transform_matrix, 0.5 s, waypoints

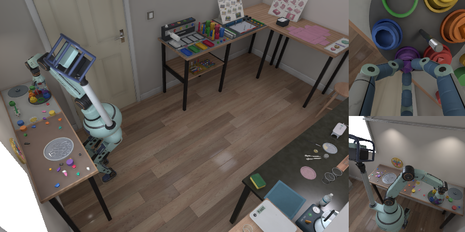R 180 -468 60, 0 -1 -100, 34 -94 0, 16, tips 0 -15 147, 14 9 147, -14 8 147. Base. Camera 248 1534 1411, -42 -56 -71, -80 60 1
matrix: 0.939 0.344 -0.001 0.180 0.344 -0.939 -0.005 -0.468 -0.003 0.004 -1.000 0.060; gripper: 0.016; thumb: 0.000 -0.015 0.147; index: 0.014 0.009 0.147; middle: -0.014 0.008 0.147
base: 0.000 0.000 0.000

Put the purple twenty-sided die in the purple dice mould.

gripper: 0.026; thumb: 0.000 -0.021 0.147; index: 0.019 0.012 0.147; middle: -0.020 0.011 0.147
